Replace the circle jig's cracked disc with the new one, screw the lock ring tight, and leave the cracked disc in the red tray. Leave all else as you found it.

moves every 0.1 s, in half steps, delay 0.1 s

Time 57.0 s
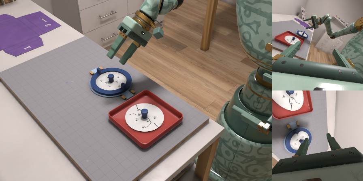C543 R484632431439569461454429447060e536619517 L570620379438507578572466560110e673610357

hold
hold
hold
R500500502
hold
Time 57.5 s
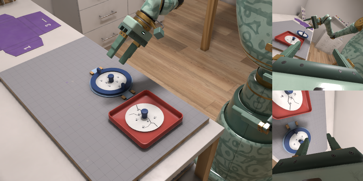C543 R484631431438568460455428447060e537619518 L570620379438507578572466560110e673610357

hold
R500500500
hold
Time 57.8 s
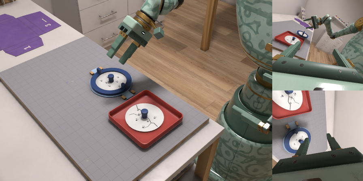C543 R484632431438568460455428447060e537619518 L570620379438507578572466560110e673610357

hold
hold
hold
hold
hold
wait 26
done
